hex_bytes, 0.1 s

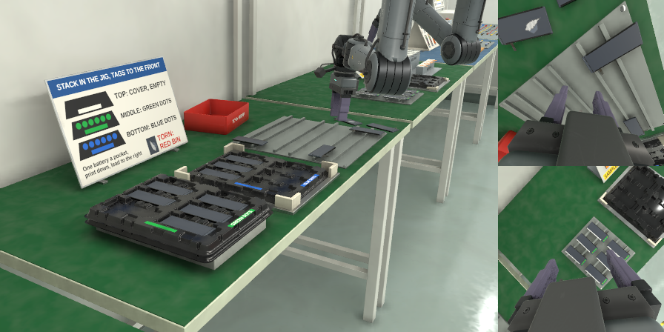R 519 254 2075, -16 88 44, 93 -2 37, 94. L 284 428 1583, -7 100 -3, 23 -2 -97, 50. Base. Camera 481, 0 36 93, 100 -1 0

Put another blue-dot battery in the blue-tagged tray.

8008008008008008000008C882E7F17FD8199C9789800800800
